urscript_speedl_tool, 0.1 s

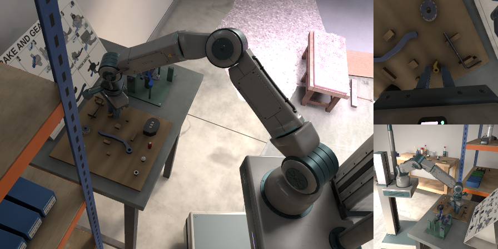R -119 984 741, -1 100 1, -64 -1 77, 25. Base. Camera 1861, 11 80 58, 99 -14 0

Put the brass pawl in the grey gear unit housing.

speedl(in_tool([0.000, 0.000, 0.000, 0.00, 0.00, 0.00]), a=5)
rq_move(255)
set_base([0.000, 0.000, 0.00])
